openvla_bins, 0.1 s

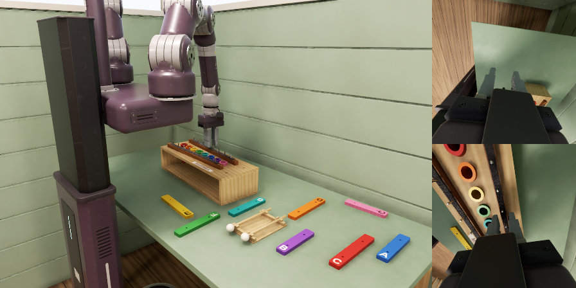R -20 -2 1334, 0 95 30, 84 -16 52, 23. L -463 -155 1449, 0 96 30, 80 -17 57, 37. Base. Camera 1298, 0 -95 -30

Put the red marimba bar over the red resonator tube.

137 127 115 128 137 130 62 128 128 128 128 128 128 101 128 128 128
